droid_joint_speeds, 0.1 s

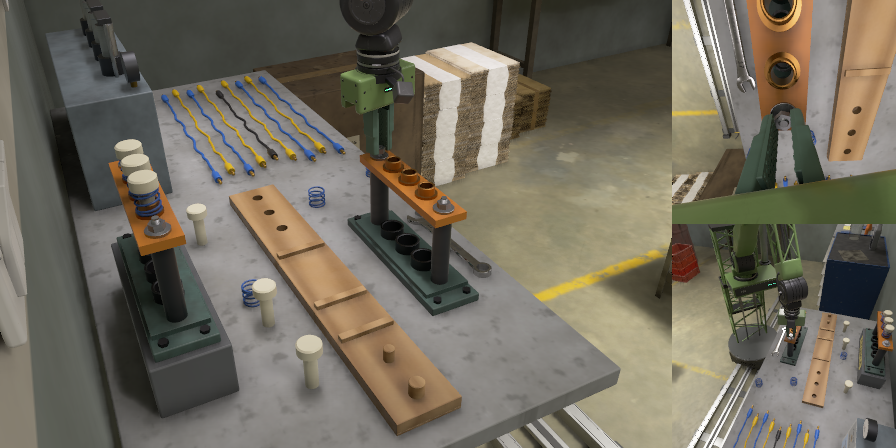R joints 1 34 117 0 29 30, 750 -16 151, 0 0 -100, 52 85 0, 16. Torso joints 688. Base. Camera 467 867 600, 32 -78 -53, -93 -36 -4

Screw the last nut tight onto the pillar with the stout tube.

[0.00, 0.01, -0.01, 0.00, 0.01, 1.51, 1.00, 0.000, 0.000, 0.000, 0.00]
